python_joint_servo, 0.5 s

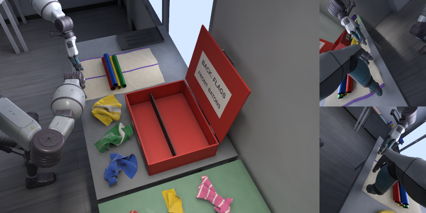R joints 100 57 -94 131 70 -42 -18, 510 -59 33, 18 2 -98, 0 100 2, 34, tips 21 21 153, 21 95 155, 9 55 93. L joints 125 70 -121 129 93 -32 -45, 515 189 33, 18 -1 -98, 1 100 -1, 106, tips 20 8 153, 30 -124 155, 6 -111 155. Torso joints 407. Base. Camera 584 -1239 1254, 20 59 -78, 95 -32 0
right.servo_j([1.753, 0.994, -1.648, 2.282, 1.219, -0.736, -0.316])
right.gripper.move(0.034)
right.move_thumb(0.021, 0.021, 0.153)
right.move_index(0.021, 0.095, 0.155)
right.move_middle(0.009, 0.055, 0.093)
left.servo_j([2.177, 1.213, -2.120, 2.245, 1.622, -0.560, -0.785])
left.gripper.move(0.106)
left.move_thumb(0.020, 0.008, 0.153)
left.move_index(0.030, -0.124, 0.155)
left.move_middle(0.006, -0.111, 0.155)
torso.move(0.407)
base.move(0.000, 0.000, 0.000)

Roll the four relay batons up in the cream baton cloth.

right.servo_j([1.755, 0.991, -1.648, 2.277, 1.234, -0.739, -0.321])
right.move_thumb(0.022, 0.020, 0.153)
left.servo_j([2.175, 1.207, -2.118, 2.237, 1.643, -0.567, -0.795])
left.gripper.move(0.108)
left.move_thumb(0.021, 0.008, 0.153)
left.move_index(0.030, -0.122, 0.155)
left.move_middle(0.006, -0.115, 0.154)
